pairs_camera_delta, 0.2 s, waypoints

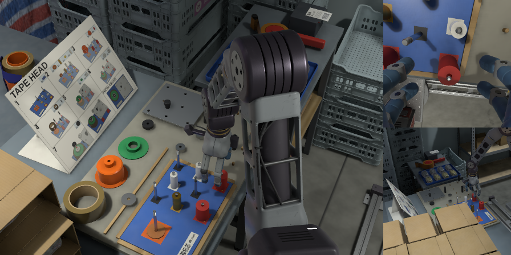R 68 108 1363, 0 68 73, 30 -70 65, 79, tips 18 -47 147, 18 47 147, -18 48 146, -18 -47 146. Base. Camera 1169, 0 -69 -72

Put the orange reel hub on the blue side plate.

position x=-56 y=-16 z=-5 rotation rx=-0.3 ry=+1.2 rz=+1.3 grip=-1 thumb thumb_x=+0 thumb_y=-1 thumb_z=+0 index index_x=+0 index_y=+0 index_z=+0 middle middle_x=+0 middle_y=+0 middle_z=+0 ring ring_x=+0 ring_y=+0 ring_z=+0 | base forward=+0 left=+0 turn_left=+0.0
